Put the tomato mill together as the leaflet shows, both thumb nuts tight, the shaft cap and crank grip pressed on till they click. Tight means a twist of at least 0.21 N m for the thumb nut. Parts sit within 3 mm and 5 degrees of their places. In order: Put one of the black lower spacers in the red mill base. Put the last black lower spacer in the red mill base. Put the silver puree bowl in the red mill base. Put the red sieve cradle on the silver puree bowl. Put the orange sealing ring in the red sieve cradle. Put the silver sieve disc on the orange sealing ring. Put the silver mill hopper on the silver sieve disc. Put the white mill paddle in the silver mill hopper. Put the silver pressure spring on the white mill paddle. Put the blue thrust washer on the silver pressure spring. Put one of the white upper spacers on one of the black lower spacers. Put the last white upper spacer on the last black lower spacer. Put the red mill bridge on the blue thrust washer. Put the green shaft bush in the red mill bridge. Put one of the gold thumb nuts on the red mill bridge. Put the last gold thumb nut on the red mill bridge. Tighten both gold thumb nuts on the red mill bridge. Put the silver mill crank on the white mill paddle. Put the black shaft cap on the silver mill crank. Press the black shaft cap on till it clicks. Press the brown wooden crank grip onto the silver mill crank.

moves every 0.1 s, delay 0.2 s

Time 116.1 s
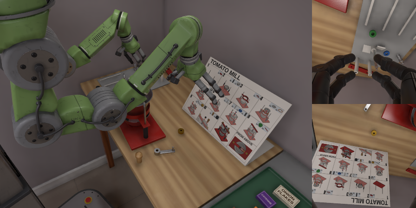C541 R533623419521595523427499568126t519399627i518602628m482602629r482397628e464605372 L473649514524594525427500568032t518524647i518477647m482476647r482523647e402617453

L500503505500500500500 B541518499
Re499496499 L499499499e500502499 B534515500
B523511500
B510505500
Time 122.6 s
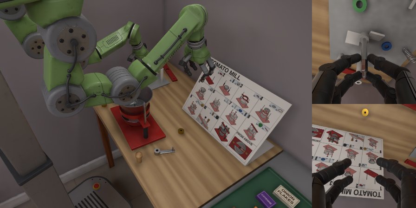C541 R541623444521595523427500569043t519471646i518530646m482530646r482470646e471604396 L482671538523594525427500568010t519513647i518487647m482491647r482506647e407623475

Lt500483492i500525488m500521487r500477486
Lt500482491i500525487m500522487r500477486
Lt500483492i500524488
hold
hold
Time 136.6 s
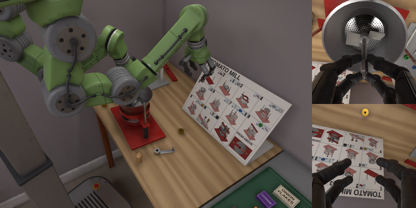C541 R541623444521595523427500569043t519471646i518530646m482530646r482470646e471604396 L476643450526594521438499578006t519511646i518489646m482494646r482504646e395624445

L499507501
L499506500
hold
hold
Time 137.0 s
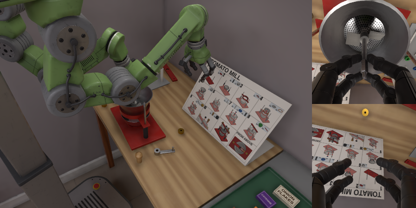C541 R541623444521595523427500569043t519471646i518530646m482530646r482470646e471604396 L476646451526594521438499578006t519511646i518489646m482494646r482504646e394626445

L498500500
hold
Lt499480490i501529484
hold
Lt500490495i501515493m500514493r500485492
Lt501500500i500501500m500501500r500499500
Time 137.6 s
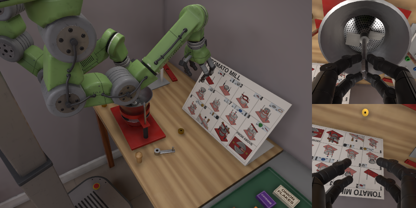C541 R541623444521595523427500569043t519471646i518530646m482530646r482470646e471604396 L476647451526594521438499578005t519511646i518489646m482494646r482504646e394626445

Lt501501500i500499500m500499500r500501500
Lt500501500i500499500m500499500r500501500
Lt500502499i500499499m500499499r500502499
Lt500502499i500498499m500498499r500502499
Lt500509500i500492500m500490500r500512500
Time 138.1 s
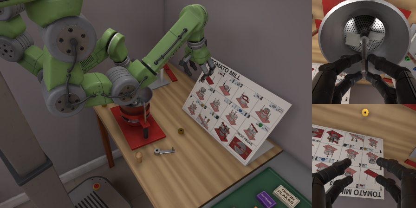C541 R541623444521595523427500569043t519471646i518530646m482530646r482470646e471604396 L476647451526594521438499578010t519513646i518487647m482492646r482506647e394626445

Lt499513501i500486500m500484501r500518500
Lt499515501i500485501m500481501r500520501
Lt500509500i500490500r500514500
Lt500503500
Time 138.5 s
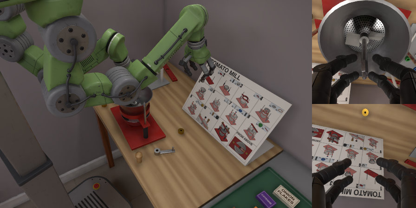C541 R541623444521595523427500569043t519471646i518530646m482530646r482470646e471604396 L476647451526594521438499578031t519524647i518477646m482480646r482519646e394626445

hold
L499491500
L499476500
L498465506500499500500
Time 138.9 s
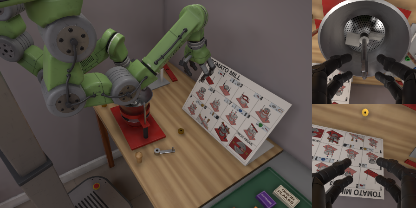C541 R541623444521595523427500569043t519471646i518530646m482530646r482470646e471604396 L476646451526594521438499578043t518530647i518470647m482470647r482530646e394626445

L497462518500497500500
L495475532500495500500
L494496544500493500500
L493512550500492500500
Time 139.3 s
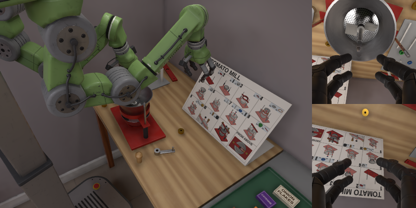C541 R541623443521595523427500569043t519471646i518530646m482530646r482470646e471604396 L476632456525594522436500577043t518530647i518470647m482470647r482530646e397619446

L494518552500491500500
L494519551500491500500
L494519550500491500500
L493519550501492500500
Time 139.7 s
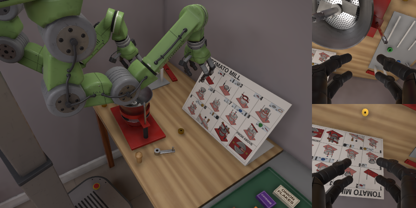C541 R541623444521595523427500569043t519471646i518530646m482530646r482470646e471604396 L474638477522595524427500568043t518530647i518470647m482470647r482530646e397621451

L493519550501492500500
L493519551500492500500
L494519551500491500500
L494519551501491500500
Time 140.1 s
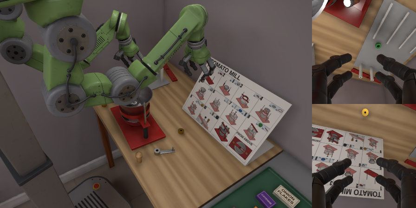C541 R541623444521595523427500569043t519471646i518530646m482530646r482470646e471604396 L471646499519595526419500559043t518530647i518470647m482470647r482530646e398625457

L494519551501492500500
L494519551501492500500
L494519550501491499500
L494519550501491499500
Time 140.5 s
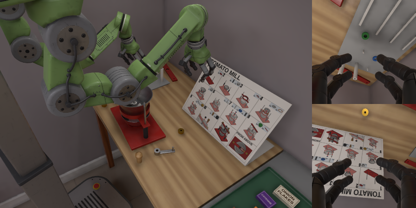C541 R541623444521595523427500569043t519471646i518530646m482530646r482470646e471604396 L469655521515595527413499549043t518530647i518470647m482470647r482530646e400627464

L494519550500492500500
L494519551500492500500
L494519551501492499500
L494518549501492499500
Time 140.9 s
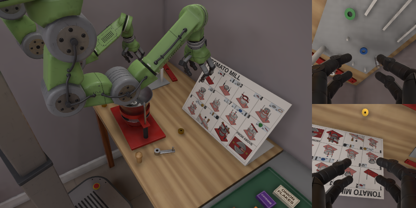C541 R541623444521595523427500569043t519471646i518530646m482530646r482470646e471604395 L467663543511595528407499537043t518530647i518470647m482470647r482530646e404625474

L495517547501492499500
L496514540501493499500
L497511529501495500500
L498506517e505480513
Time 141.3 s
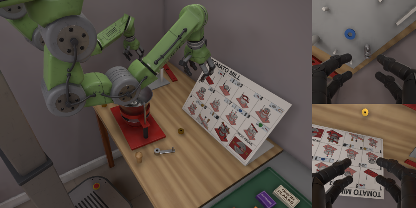C541 R541623444521595523427500569043t519471646i518530646m482530646r482470646e471604395 L464671564507595529403500526043t518530647i518470647m482470647r482530646e408619486

L499501506501499499500e502485505
L499499500
hold
hold
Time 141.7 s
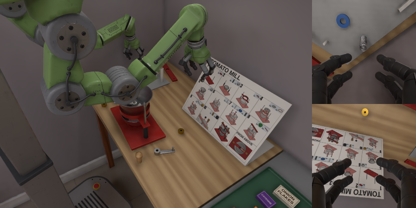C541 R541623444521595523427500569043t519471646i518530646m482530646r482470646e471603395 L463674571507595529403500523043t518530647i518470647m482470647r482530646e410612492

hold
hold
L501500499
hold
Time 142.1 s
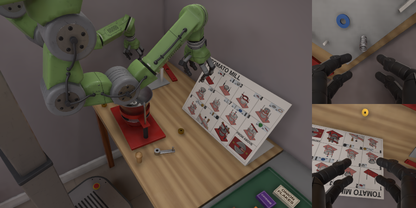C541 R541623444521595523427500569043t519471646i518530646m482530646r482470646e471603395 L463674571507595530403500523043t518530647i518470647m482470647r482530646e410613492

hold
hold
L499509499e501507501
L499518499
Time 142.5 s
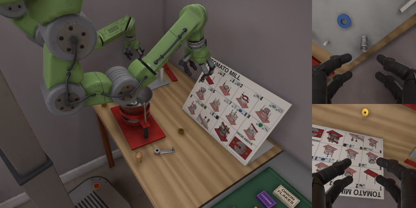C541 R541623444521595523427500569043t519471646i518530646m482530646r482470646e471603395 L464674570507595530403500523043t518530647i518470647m482470647r482530646e410612492

L499521499
L500516500
L499513498
L499507499
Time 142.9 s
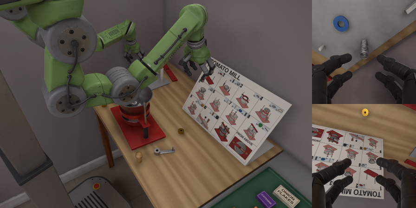C541 R541623444521595523427500569043t519471646i518530646m482530646r482470646e471604396 L464681571507595530403500523043t518530647i518470647m482470647r482530646e410615492

L499503499
hold
hold
hold
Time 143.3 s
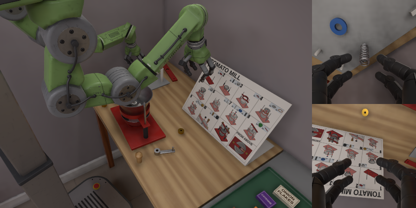C541 R541623444521595523427500569043t519471646i518530646m482530646r482470646e471604396 L464685570507595530403500523043t518530647i518470647m482470647r482530646e411615492

hold
hold
L498498499
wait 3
Lt500494500i500505500m500506500r500495500
Lt500489500i500511500m500511500r500489500
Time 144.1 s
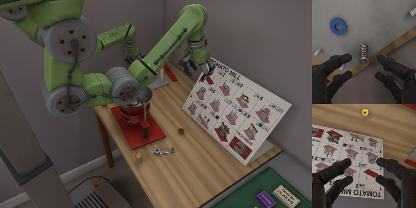C541 R541623444521595523427500569043t519471646i518530646m482530646r482470646e471604396 L464684570507595530403500523043t518530647i518470647m482470647r482530646e410615492

Lt500488500i500512500m500512500r500488500
Lt500488500i500512500m500512500r500488500
Lt500495500i500505500m500505500r500493500
Lt500495500i500505500m500506500r500495500
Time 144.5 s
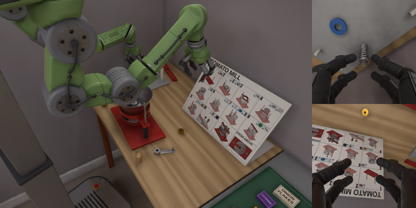C541 R541623444521595523427500569043t519471646i518530646m482530646r482470646e471604396 L464684570507595530403500523021t518518647i518480647m482481647r482520646e410615492

Lt500497499i500504499m500503499r500498499
Lt500493497i500510496m500509496r500493497
Lt500489495i500516493m500513494r500487494
Lt500488495i500518492m500513494r500487494
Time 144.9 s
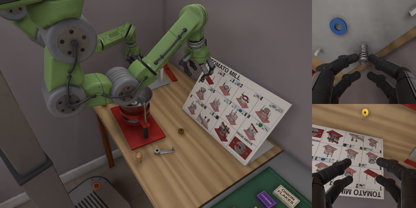C541 R541623444521595523427500569043t519471646i518530646m482530646r482470646e471604396 L464684570507595530403500523015t518514647i518483647m482487646r482513646e410615492

Lt500488495i500518493r500491496
Lt500492497i500512496m500503499r500497499
Lt500495498i500508498m500499501r500501501
hold
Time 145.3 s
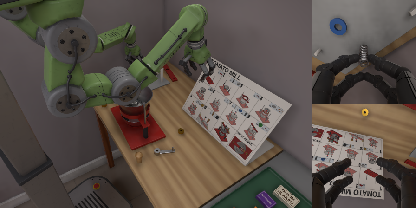C541 R541623444521595523427500569043t519471646i518530646m482530646r482470646e471604396 L464684570507595530403500523012t518513646i518485646m482494643r482506643e410615492

hold
L499484499
L499469496500501500500
L501464483500505500500t500494498i500510497m500501500r500499500
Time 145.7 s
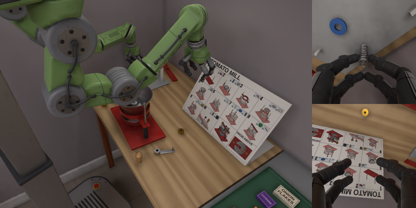C541 R541623444521595523427500569043t519471646i518530646m482530646r482470646e471604396 L464684570507595530403500523013t518514646i518484647m482493644r482508644e410615492

L503466468500510500500t500493498i500511496m500503499r500497499
L504471457500513500500t500491497i500513495m500504498r500496498
L505476451500515501500t500490496i500514494m500506497r500494497
L505479449500516501500t500489496i500516494m500507497r500493497
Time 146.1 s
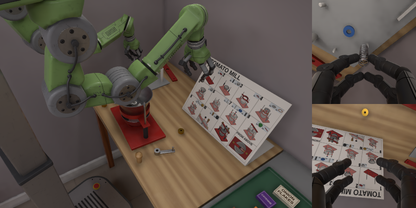C541 R541623444521595523427500569043t519471646i518530646m482530646r482470646e471604396 L465669562510595530405500532013t518514647i518485647m482494644r482507644e408618487

L506479449500516501500t500488495i500517493m500508497r500492497
L506479450499515500500
L505479450499515500500m500508496r500492496
L505478450499516501500t500489495m500507496
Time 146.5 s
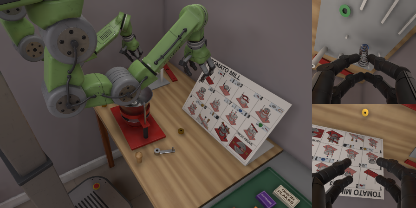C541 R541623444521595523427500569043t519471646i518530646m482530646r482470646e471604396 L468660540516595528415499553012t518513647i518485647m482495644r482506644e403623475

L505477449499516501500
L506477450499516500500
L505478450499516500500
L505477450499516500500
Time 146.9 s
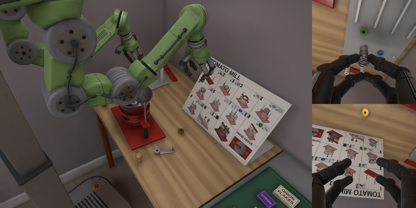C541 R541623444521595523427500569043t519471646i518530646m482530646r482470646e471604396 L470651519522595523429499570012t518513646i518485647m482494643r482506643e399623466

L505477450499516500500
L505477450500515501500
L505477450500515501500
L506478450499516500500
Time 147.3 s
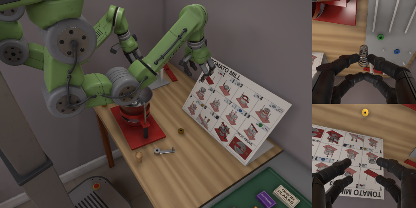C541 R541623444521595523427500569043t519471646i518530646m482530646r482470646e471604396 L473642498526595517447500584011t518513646i518485647m482494643r482506643e396622459

L506478450499516500500
L505477450499516500500
L505477450499516500500
L505477451499516500500
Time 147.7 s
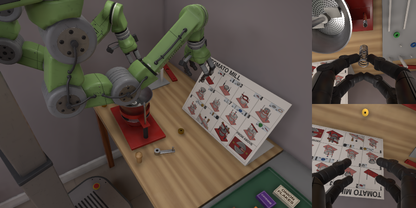C541 R541623444521595523427500569043t519471646i518530646m482530646r482470646e471604396 L476632477529595511467499594011t518512646i518485647m482494643r482506643e396617454

L504478453499515500500
L503483458499513500500
L503490466499511500500t500490496i500515494m500506498r500494498
L502497479500507500500t500492496i500514494m500505498r500496498
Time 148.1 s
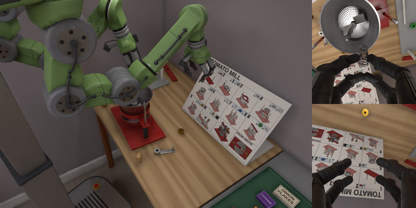C541 R541623444521595523427500569043t519471646i518530646m482530646r482470646e471604396 L478623457531595504488499599011t518512646i518485646m482494643r482506643e398611450

L500502490500503500500t500493497i500512495m500503499r500497499
L499503497499501500500t500496498i500508497m500499500r500501500
Lt500495498
hold
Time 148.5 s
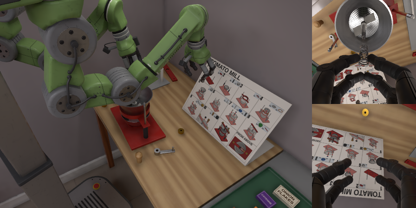C541 R541623444521595523427500569043t519471646i518530646m482530646r482470646e471604396 L480623449531595502497499600012t518513646i518485646m482494644r482507644e399609448

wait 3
L498500500
hold
hold
L498499500
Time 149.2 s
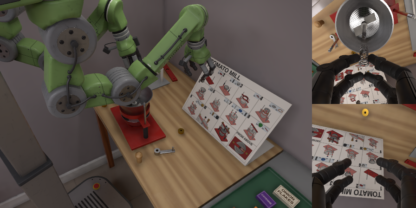C541 R541623444521595523427500569043t519471646i518530646m482530646r482470646e471604396 L480623449531595501497500600012t518514646i518485646m482493644r482508644e399610448

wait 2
L496501500
L493502500
L493503500
Re500501500 L494504499500500501500e493498500
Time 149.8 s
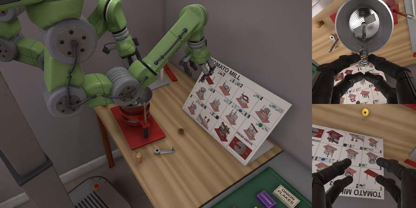C541 R541623444521595523427500569043t519471646i518530646m482530646r482470646e471604396 L479623449531595501497500600012t518514646i518485646m482493644r482508644e398610448

L495505499e494498500
L496504499e496500500
L497505500499500500500e496501501
Re500500500 L498504500e496500501
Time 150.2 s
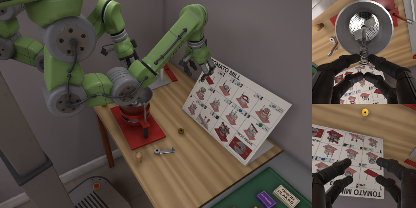C541 R541623444521595523427500569043t519471646i518530646m482530646r482470646e471604396 L477625449530595501497500600012t518514646i518485646m482493644r482508644e396610448

L499504500
L499504500
L499504500
L498504500
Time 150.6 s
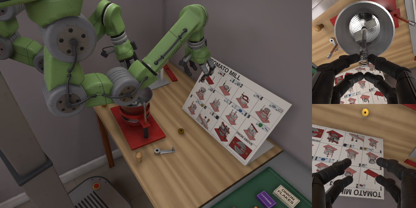C541 R541623444521595523427500569043t519471646i518530646m482530646r482470646e471604396 L477627449530595500497501600012t518514646i518485646m482493644r482508644e394611448

L498504499
L499504499
L499504500
L498504500
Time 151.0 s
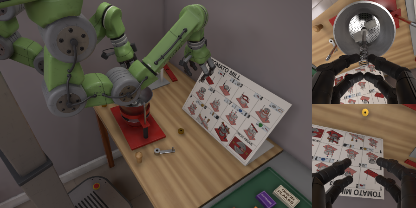C541 R541623444521595523427500569043t519471646i518530646m482530646r482470646e471604396 L477629449530595500497501600012t518514646i518485646m482493644r482508644e394612448

hold
hold
hold
L499505500
L499512500
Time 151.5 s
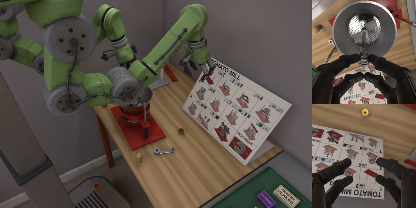C541 R541623444521595523427500569043t519471646i518530646m482530646r482470646e471604396 L477631449530595500497501600012t518514646i518485646m482493644r482508644e393613448

L499521500
L499528500
L498533500
L498533500
